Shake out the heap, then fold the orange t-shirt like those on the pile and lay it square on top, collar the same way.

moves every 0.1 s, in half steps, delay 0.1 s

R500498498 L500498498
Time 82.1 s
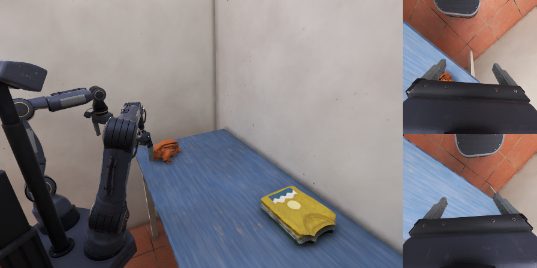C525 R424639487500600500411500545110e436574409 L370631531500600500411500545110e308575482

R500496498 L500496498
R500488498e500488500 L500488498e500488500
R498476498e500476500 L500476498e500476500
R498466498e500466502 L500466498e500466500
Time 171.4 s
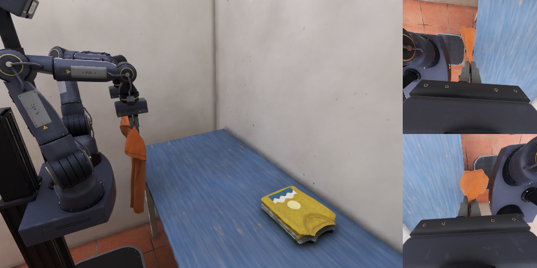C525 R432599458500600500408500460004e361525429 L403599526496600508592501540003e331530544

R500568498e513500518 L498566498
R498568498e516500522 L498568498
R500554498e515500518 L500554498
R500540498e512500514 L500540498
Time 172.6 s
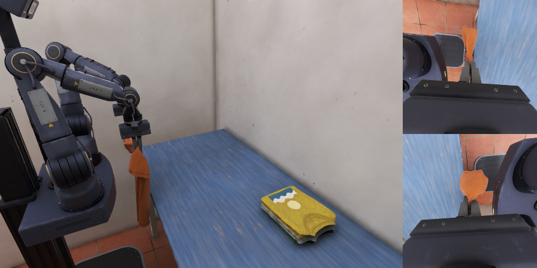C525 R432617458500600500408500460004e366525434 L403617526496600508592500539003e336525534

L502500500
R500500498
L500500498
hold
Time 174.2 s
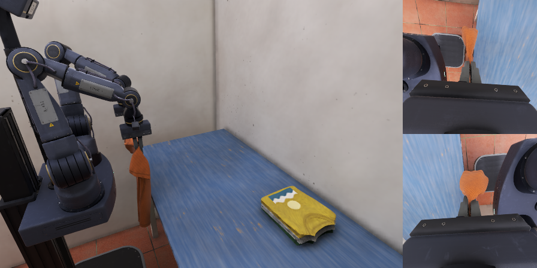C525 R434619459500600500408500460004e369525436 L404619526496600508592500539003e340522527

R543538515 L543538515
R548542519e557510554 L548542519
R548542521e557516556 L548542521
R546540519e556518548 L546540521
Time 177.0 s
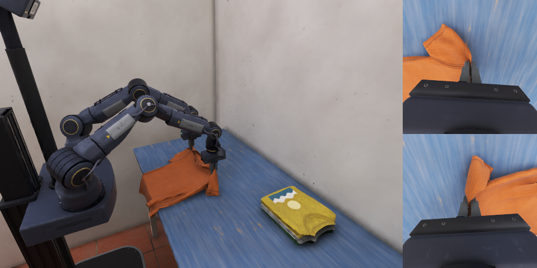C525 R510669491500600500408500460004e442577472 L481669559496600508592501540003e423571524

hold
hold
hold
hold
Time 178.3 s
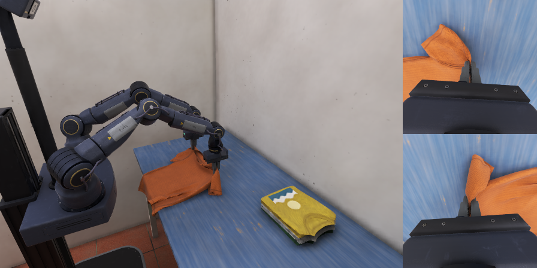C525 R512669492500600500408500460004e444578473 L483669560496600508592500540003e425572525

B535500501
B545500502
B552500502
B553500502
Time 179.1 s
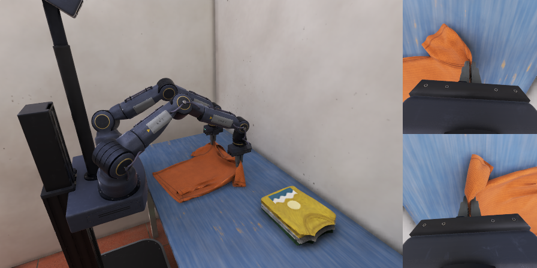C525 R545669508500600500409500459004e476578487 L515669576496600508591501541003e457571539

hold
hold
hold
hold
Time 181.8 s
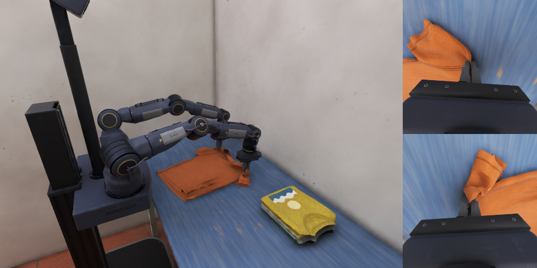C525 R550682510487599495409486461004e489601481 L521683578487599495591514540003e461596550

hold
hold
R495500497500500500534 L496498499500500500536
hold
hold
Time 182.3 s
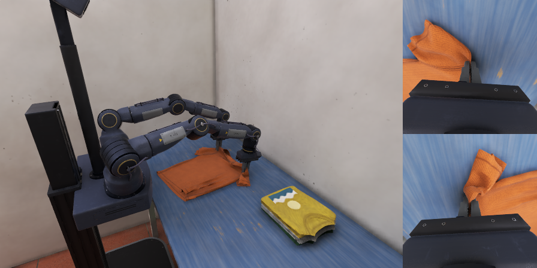C525 R550683510487599495409486461004e489601482 L520683578488599495591513540003e461595550

hold
L498498498
hold
hold
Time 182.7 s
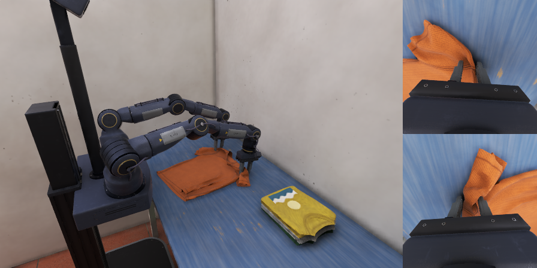C525 R550683510487599495409486461038e489601482 L520683578487599495591514540039e461595550

hold
hold
hold
R498488498502500498500 L498488498502500498500
R500476498501500494500 L498476500501500496500
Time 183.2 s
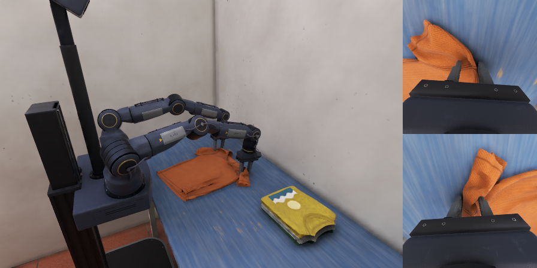C525 R550683510487599495409486461038e489600482 L520682578487599495591514540039e461594550

R500464500503500491500 L498464500503502491500
R500456500504500489500 L500456498504500489500
R500452498506500489500 L502450498506500489500
R500452498504500489500 L502452500506500489500
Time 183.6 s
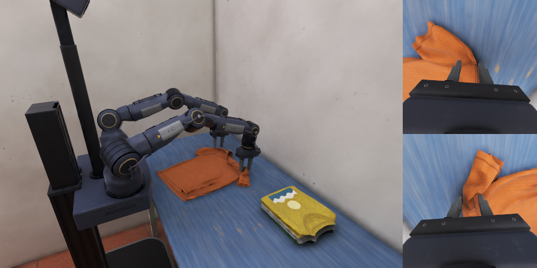C525 R551675510494600498408493460038e484588485 L521675578494600497591507540039e460582548

R500462498503500491500e479468509 L500462500505500491500
R500472500503500493500 L500472500501500494500
R498486500 L498486500501500496500
L498494498
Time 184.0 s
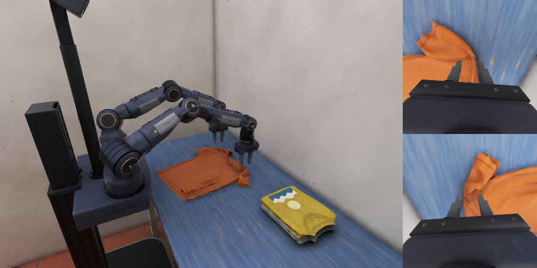C525 R551668511500600500408500460038e481582486 L521668579500600500592500540039e457575547

hold
hold
R491480491500508498540 L489480496500492500540
R481458483500518498540 L478458489500484500540
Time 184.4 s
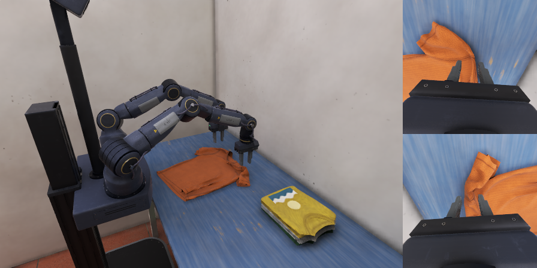C525 R551667510500600500408500461038e480580487 L521667579500600500592500540039e457573546

R468432477500526500540 L465432483500474500540e480440475
R461420470500534500540 L456420481500466500540
R456414466500538500540 L454414477500462500540
R454416465500538500535e451436498 L452418477500462500540
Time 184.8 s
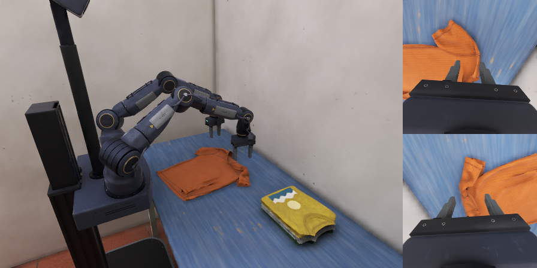C525 R544653505500600500402501482082e471564486 L514653575501600500581499559058e450557540

R454422465498538500500e449444496 L450422476500462502540
R452426465498538502500e450448494 L450426476500462502530
R452430465500538502500e450452492 L449430474500462502500
R452434465500538500500 L447434474500462500500
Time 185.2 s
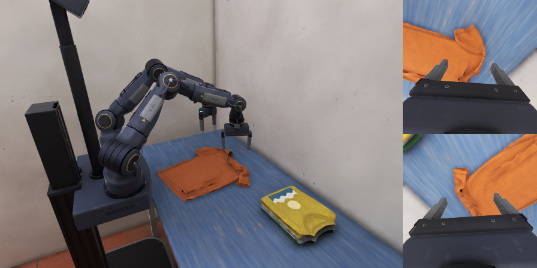C525 R534636498500600500401500510110e459552485 L503636570501600501561499579110e440543533

R448438464500538500500 L445438474500462500500
R448442464500536500500 L445442472500462500500
R448446464500536500500 L445446470500462500500e448460468
R445448462500538500500 L444446468500462498500e444462468
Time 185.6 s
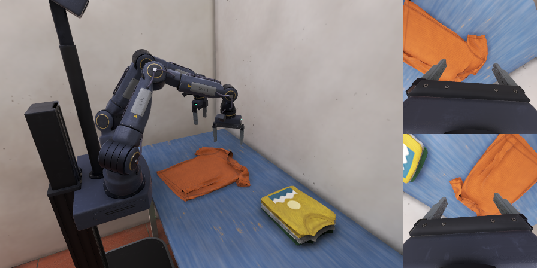C525 R524624490501600501407501538110e446542481 L492624565501600501536499593110e427533526

R443450462502538500500 L442448469500462498500e439464471
R443452462502538500500e439476487 L440450467500462498500e433468474
R443454462502538498500e437480488 L442454467500464498500e433472476
R441454463500538498500e435482486 L440456465500464498500
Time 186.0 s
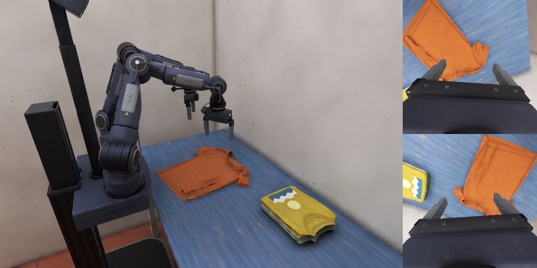C525 R512613482502600502422500563110e432535478 L479613558503600501508499600110e412525520

R441458463500536500500e439486485 L439458463500464500500
R439462459502538500500e435490486 L437460461500462500500
R437466459502538500500e433494488 L437464461500462498500
R437468461502536500500e434498492 L437468461500462498500
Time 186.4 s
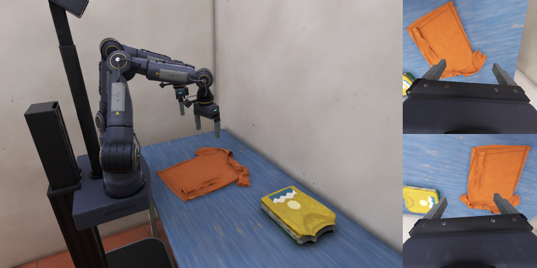C525 R499605474504600503443500582110e418533474 L467604550504600502480499598110e394521517

R448476468500530500500e447502496 L446476468500470500500
R464484477500522500500e463504498 L462484478500478500500
R482492487 L480492487
R493498495
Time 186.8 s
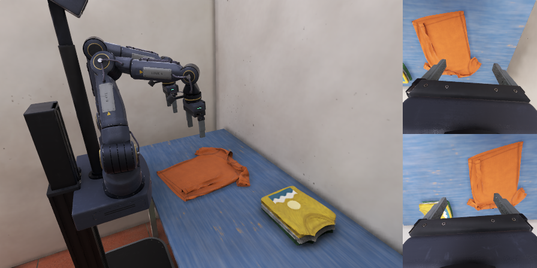C525 R489600469505600503460500592110e409533473 L457600545505600502461500592110e384520515

hold
hold
L500498498500500500500
L498498498
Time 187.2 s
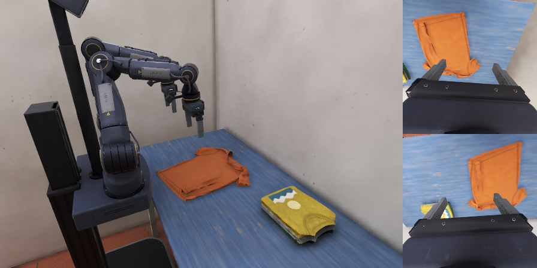C525 R489600469505600502460500592110e409533474 L457600544505600502461500592110e384520515

R504502501500496500460
R518508509500490500460
R536518521498480500460
R553528530498470500500
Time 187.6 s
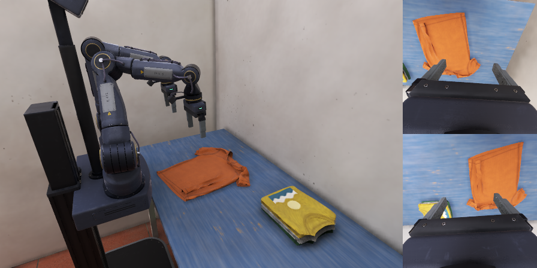C525 R493602471504600502453500588103e414533474 L456600544505600502461500592110e384520515

R562536535500464500460e571504511
R561538537500462502461e571510515
R559540537498462500500e572514517
R557542538500462500500e567516516
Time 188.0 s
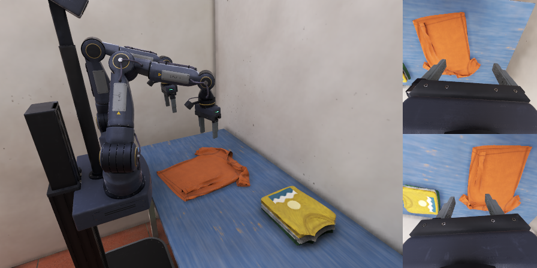C525 R507610479502600501431501572064e429535477 L457600544505600502461500592110e384520515

R557546538500462500500e568522518 L498500498
R554546536500462500500e566526518
R552548534500462500500e561530517
R550550535498462500500
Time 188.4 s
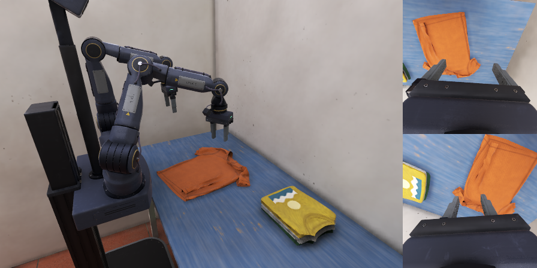C525 R519621487501600501413500550050e443540481 L457600544505600502461500592110e384520515

R546550535498462500500
R546552535500462498500
R546556533501462496500
R544556534501464494500
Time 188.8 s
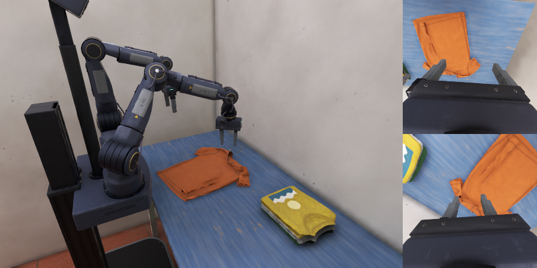C525 R529632494501600500403501524050e455548483 L457600544505600502461500592110e384520515

R542560534501464492500e539544518
R540564534503464491500e535546519
R540568534503462491500
R540570534500462490500
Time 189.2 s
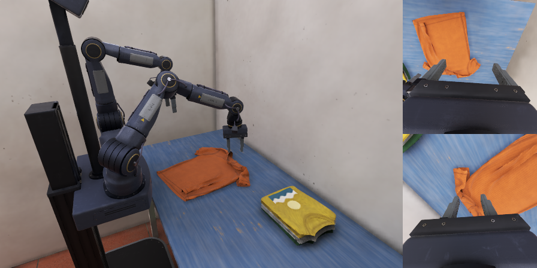C525 R538646502506600502400506496050e464558487 L457600544505600502461500592110e384520515

R536570535500464490500
R534574535503464491500
R529568530503468491500
R522552521501474494500e522544509
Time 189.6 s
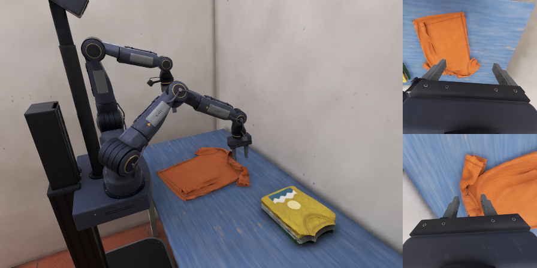C525 R546662509511599504405512471050e472568488 L457600544505600502461500592110e383520515

R512530514501484496500
hold
hold
R498498498500500498500
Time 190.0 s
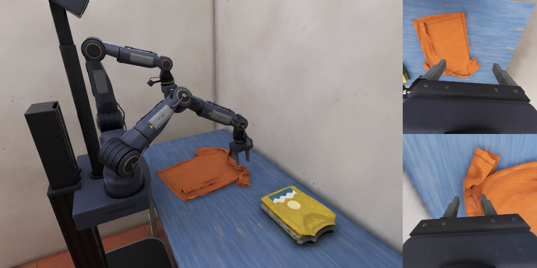C525 R548666511512599506408514464050e473572489 L457600544505600502461500592110e383520515

hold
hold
R500506498
R500518500
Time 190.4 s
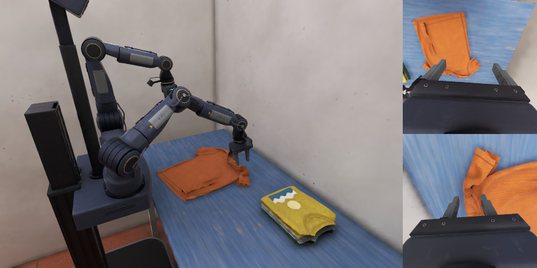C525 R548667511513599505408514464050e473572489 L457600544505600502461500592110e384520515

R500530502
R501536504
R501540504
R503538504
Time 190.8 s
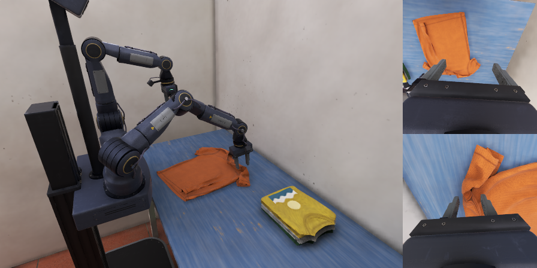C525 R548674512513599505408514464050e475577490 L457600544505600502461500592110e384520515

R500532502
R500522502
R498512502
hold
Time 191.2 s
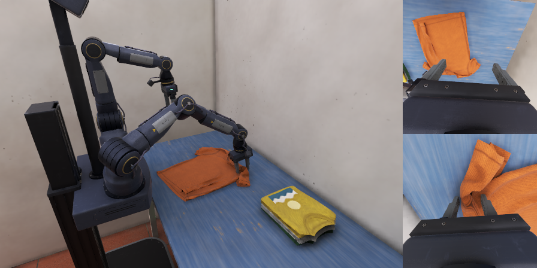C525 R549680513513599505408514464050e477581490 L457600544505600502461500592110e384520515

hold
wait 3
R502496498
hold
hold
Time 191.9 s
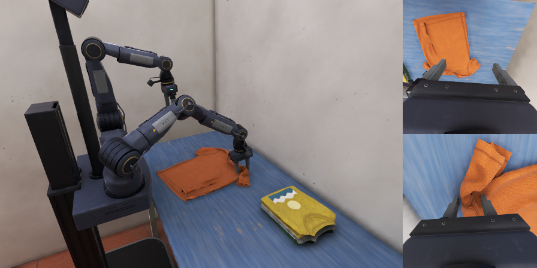C525 R549680513513599505408514464050e477581490 L457600544505600502461500592110e384520515

hold
R498498500500500500460
R498498500500500500460
R498500498500500500460
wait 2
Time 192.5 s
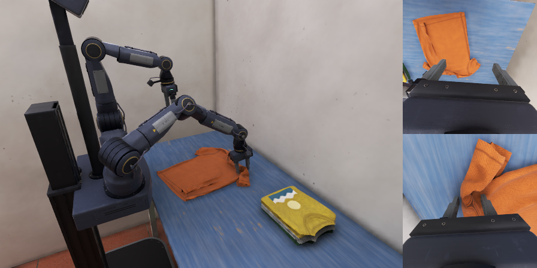C525 R549680513513599505408514464037e477581490 L457600544505600502461500592110e384520515

R500498500500500500463
hold
hold
R498498498
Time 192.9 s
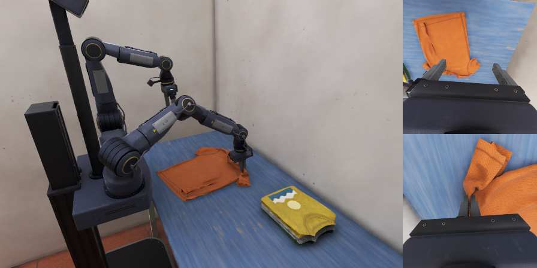C525 R549680513513599505408514464003e477582490 L457600544505600502461500592110e384520515

hold
hold
hold
hold
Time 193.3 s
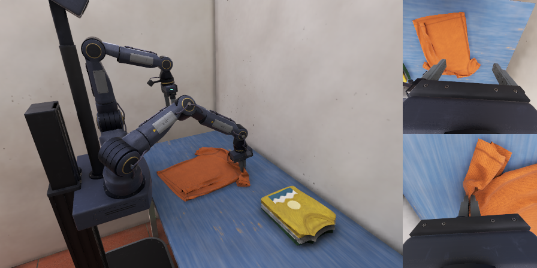C525 R549680513513599505408514464003e477581490 L457600544505600502461500592110e384520515

hold
hold
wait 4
R504490499500498500500
R512482500502496498500
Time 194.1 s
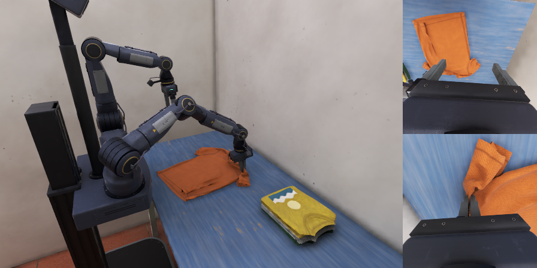C525 R549680513513599505408514464003e477581490 L457600544505600502461500592110e384520515

R521476503501494496500
R527476504501492496500
R531480505501492496500
R533488503501492494500
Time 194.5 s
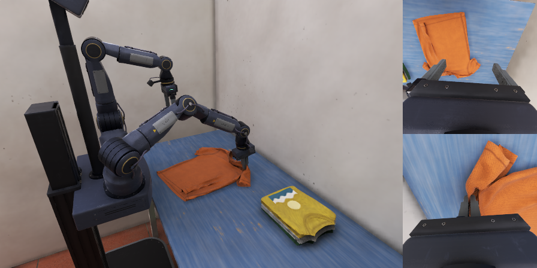C525 R554675514515599507410516460003e479582488 L457600544505600502461500592110e384520515

R533498503501492494500
R533506503501494494500
R533516503501494494500
R531520501501494494500
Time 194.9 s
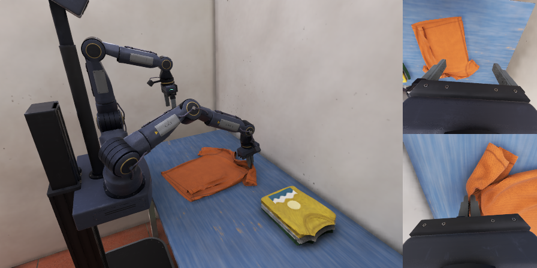C525 R561676515518598508413519455003e484587486 L457600544505600502461500592110e383520515

R524522500501494494500
R518518499501496496500
hold
hold
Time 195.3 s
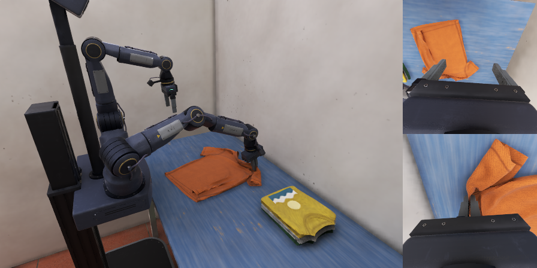C525 R566680515520598509415522452003e487593484 L457600544505600502461500592110e383520515

hold
R500498500
hold
hold
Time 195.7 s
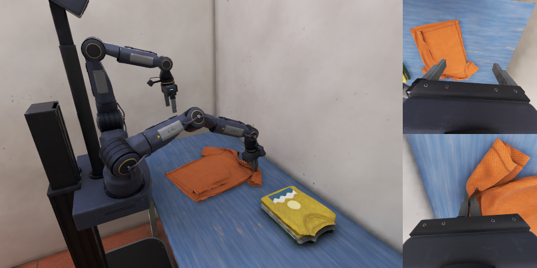C525 R567680515521597509415522452003e487593484 L457600544505600502461500592110e383520515

hold
L515506508500506500460
L537514518500516500460
L560524531500524502460
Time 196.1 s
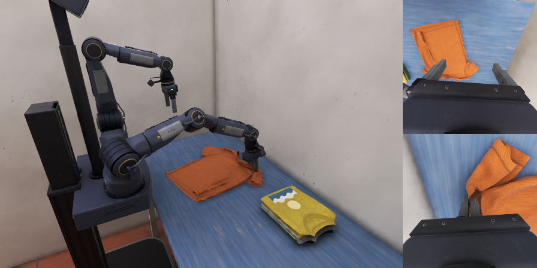C525 R566680515521597509415522452003e487593484 L459601546504600502464500593110e389520516

L575532539500532502500
L580540542500534502460
L579544540498536502460e608532515
L577546538500536500465e604538518
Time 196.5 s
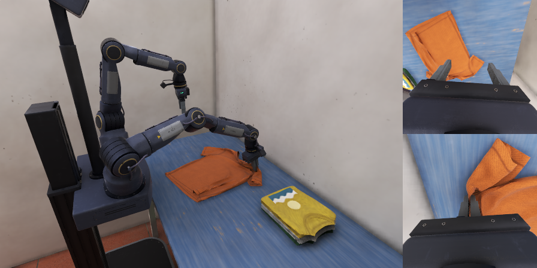C525 R567680515521597509415522452003e487593484 L475609554502600501486499599072e411525519

L577548536500536500500
L574550535500534500500
L572554533500534500500
L570556529500536500500
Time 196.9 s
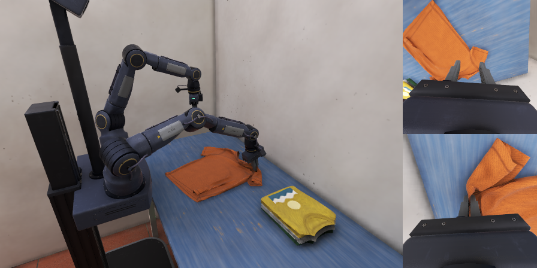C525 R567680515521597509415522452003e487593484 L492620562500600500512500599044e430534525

L567556528502536500500
L565558528505536495500
L565562528507536491500e556558521
L563566526507534491500
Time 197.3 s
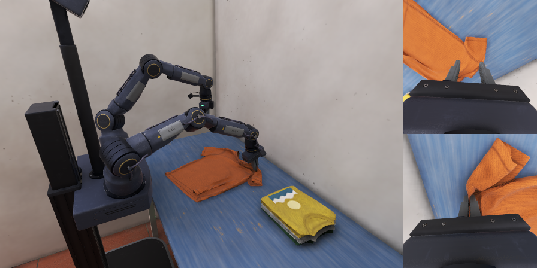C525 R567680515521597509415522452003e486593484 L506633569501600502537498593044e443546532

R498498498 L563570524507534491500
L560572523509536491500
L558574519509536491500
L557580517509536491500
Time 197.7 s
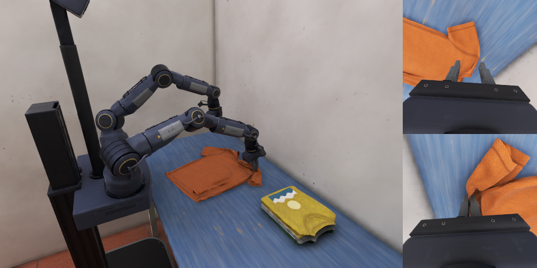C525 R567680515521597509415522452003e486593484 L520648574508600505560491580044e452560537

L555580517507534491500
L545566513507528491500
L530546507505520493500
L514522502503512495500
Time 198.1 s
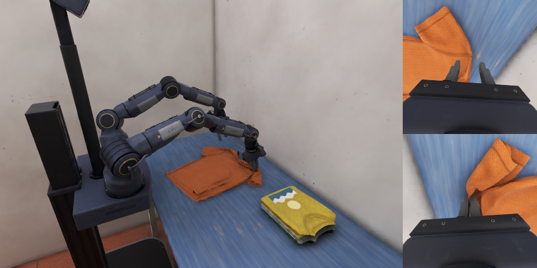C525 R567680515521597509415522452003e486593484 L530664578515599507575484564044e458573542

hold
L500498498
hold
hold
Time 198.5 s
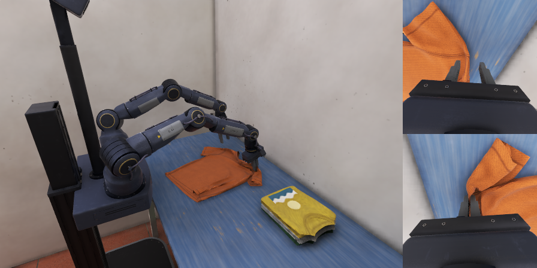C525 R567680515521597509415522452003e486593484 L532666578516598507577483561044e458574543

L500506498498498502500
L499516496498494502500
L501528496497492505500
L503534493497490507500
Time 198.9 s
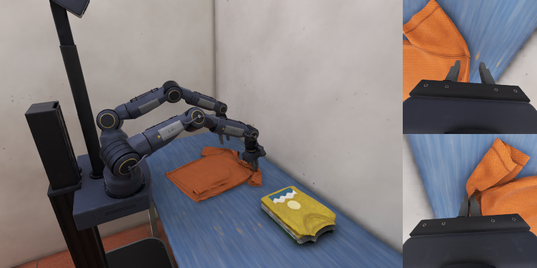C525 R567680515521597509415522452003e486593484 L532670578514599506575486564044e460578543

L501540494495488507500
L499540494495488505500
L497540496497492505500
L499538494498496502500
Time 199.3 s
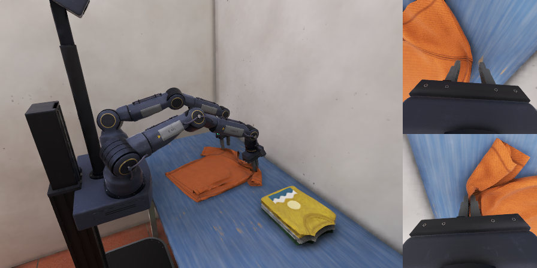C525 R567680515521597509415522452003e486593484 L533679577509600504571491570044e462588544

L499530496
L498520498500498500500
L498510498
L498502498500500500500
